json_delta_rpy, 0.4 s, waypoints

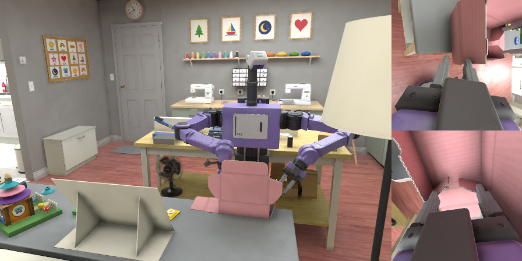R 552 -80 854, 1 0 -100, 100 1 1, 76. L 482 178 867, 47 -56 -69, -22 -83 52, 30. Base. Camera 1760 116 1465, -94 -25 -25, -26 97 -2

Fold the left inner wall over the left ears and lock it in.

{"right": {"position": {"x": -1.7, "y": -0.6, "z": -13.3}, "rotation": {"roll": -0.1, "pitch": 0.0, "yaw": 0.4}, "grip": 0.83}, "left": {"position": {"x": 6.2, "y": 74.1, "z": -35.0}, "rotation": {"roll": -3.2, "pitch": 0.6, "yaw": -3.7}}}
